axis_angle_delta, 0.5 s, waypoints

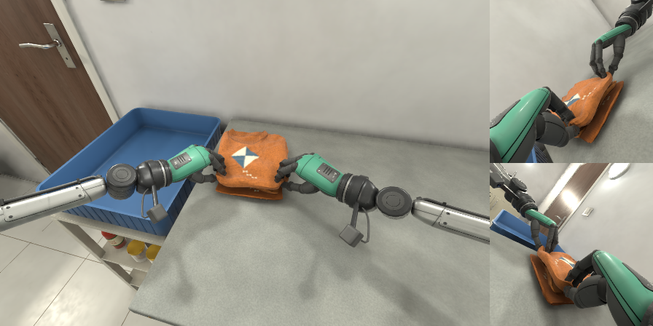R 535 -76 848, 40 50 -77, 49 59 64, 1, tips 15 41 124, 20 57 125, 4 57 126, -13 51 122, -28 53 109. L 566 80 837, 38 -48 -80, -47 64 -61, 2, tips 13 -36 125, 16 -54 126, 5 -53 126, -12 -47 122, -28 -49 109. Base. Head 2 32. Camera 190 3 1237, 72 3 -69, 3 -100 -1

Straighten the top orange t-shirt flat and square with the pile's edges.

right position: 0.1 -0.2 0.2; rotation: -0.71 0.69 0.15 0.1; gripper: 4.6; thumb: 0.0 -2.8 0.1; index: 0.0 2.3 0.0; middle: 0.0 2.0 -0.1; ring: 0.0 2.7 0.0; little: 0.0 2.8 0.0
left position: 0.1 0.6 0.4; rotation: 0.21 0.95 -0.23 0.4; gripper: 4.6; thumb: 0.2 2.3 0.0; index: 0.4 -2.5 0.0; middle: 0.0 -2.6 -0.1; ring: -0.1 -3.2 0.0; little: 0.0 -3.2 0.1
base: 0.0 0.0 0.0
head: 0.2 0.1
